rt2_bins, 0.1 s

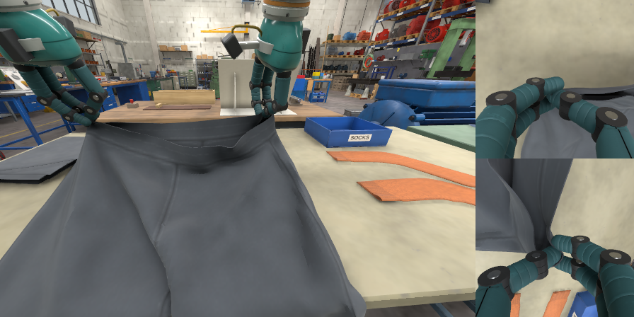R 537 -86 198, 37 1 -93, 89 27 36, 0, tips 0 -2 141, 12 5 144, -12 5 144. L 531 242 199, 35 0 -94, 0 -100 0, 0, tips 0 1 142, 12 1 143, -12 -5 146. Base. Head -4 27. Camera 199 -6 269, 89 -6 -45, -7 -100 0

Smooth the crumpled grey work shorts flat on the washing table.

0 135 128 121 129 125 128 255 128 128 128 128 128 128 128 128 128 135 128 122 128 125 128 255 128 128 128 128 128 128 128 128 128 128 128 128 128 128
